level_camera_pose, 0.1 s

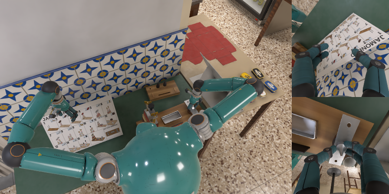R 300 1243 785, 0 100 1, 70 0 71, 17, tips 0 -17 144, 12 16 145, -12 18 146. L -421 994 576, 0 100 0, -95 0 32, 59, tips 0 39 145, 12 -38 147, -12 -38 147. Base. Camera 1336, -1 82 57, 100 1 0
R575811446500600501570500571017t500500500i500500500m500500500 L395748394500600500405500532059t500500500i500500500m500500500 B500500500

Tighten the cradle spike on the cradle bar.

R575811446500600501595500530002t500520490i500486494m500480492 L395749394500600500405500532060t500501500i500499500
